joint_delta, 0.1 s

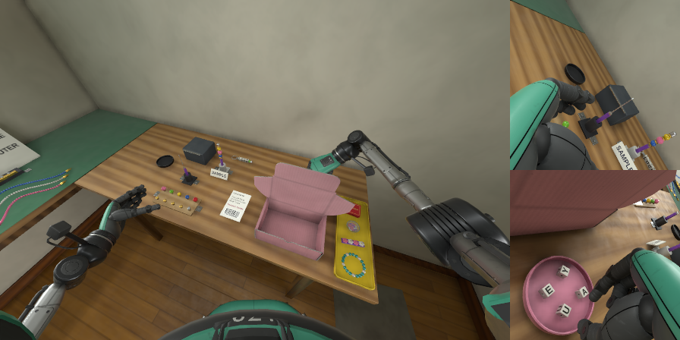R joints 49 31 -35 51 84 -87 -106, 552 -253 837, 12 4 -99, -25 97 1, 12, tips 15 28 125, 15 65 125, 6 43 75, -10 40 66, -21 39 59. L joints -37 27 18 119 86 -10 33, 428 325 932, 70 -69 -19, -68 -72 12, 96, tips 15 12 123, 21 -106 124, 4 -106 125, -13 -107 122, -28 -104 102. Torso joints 321. Base. Head -1 43. Camera 123 -2 1378, 68 -2 -73, -2 -100 0

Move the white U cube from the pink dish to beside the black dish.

R504483494457490512459499t500500500i499500500m500500500r500500500l500500500 L500500500500501500499500
